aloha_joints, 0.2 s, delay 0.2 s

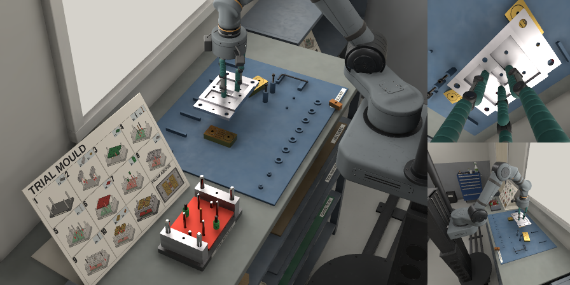R joints 41 -53 31 99 -16 58 -2, 555 -27 110, 1 0 -100, 3 100 0, 38. Torso joints 783. Base. Camera -127 1411 1331, 34 -66 -67, -89 -45 -1
[0.714, -0.917, 0.543, 1.722, -0.276, 1.012, -0.036, 0.29, 0.783, 0.000, 0.000, 0.000]

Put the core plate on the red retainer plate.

[0.582, -1.030, 0.452, 1.797, -0.276, 1.036, 0.195, 0.18, 0.783, 0.000, 0.000, 0.000]
